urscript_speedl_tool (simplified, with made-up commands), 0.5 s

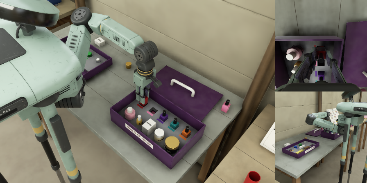R 36 840 792, -1 100 0, 70 0 72, 27. Base. Camera 914, 1 71 70, 100 -1 0

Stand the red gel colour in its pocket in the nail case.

speedl(in_tool([0.000, 0.000, 0.020, 0.00, 0.00, 0.00]), a=5)
rq_move(209)
set_base([0.000, 0.000, 0.000])
